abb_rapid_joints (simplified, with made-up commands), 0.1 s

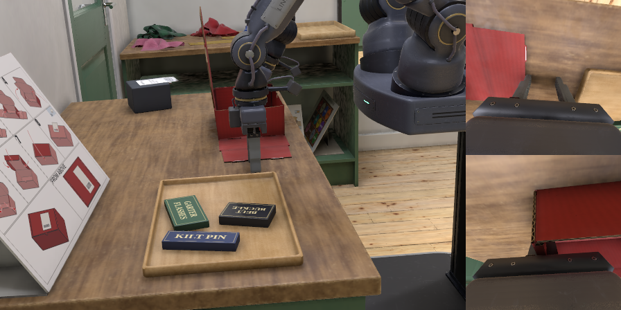R joints -16 45 -3 122 59 -26 -53, 469 -115 25, 49 0 -87, 0 100 0, 9. L joints 8 42 -10 98 -21 37 1, 473 316 12, 0 0 -100, -1 100 0, 50. Torso joints 489. Base. Camera 541 1457 407, -2 -95 -31, -100 4 -6
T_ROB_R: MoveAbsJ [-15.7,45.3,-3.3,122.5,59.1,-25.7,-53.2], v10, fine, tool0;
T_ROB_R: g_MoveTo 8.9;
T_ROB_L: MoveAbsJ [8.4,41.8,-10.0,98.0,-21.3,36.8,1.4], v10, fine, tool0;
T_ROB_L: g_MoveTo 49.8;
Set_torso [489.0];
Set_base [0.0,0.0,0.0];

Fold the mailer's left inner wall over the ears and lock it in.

T_ROB_R: MoveAbsJ [-14.8,45.9,-2.3,122.7,56.9,-27.1,-51.2], v40, fine, tool0;
T_ROB_R: g_MoveTo 0.0;
T_ROB_L: MoveAbsJ [9.7,41.4,-8.4,97.8,-19.9,37.8,0.0], v80, fine, tool0;
T_ROB_L: g_MoveTo 49.7;
Set_base [-0.1,0.0,0.0];
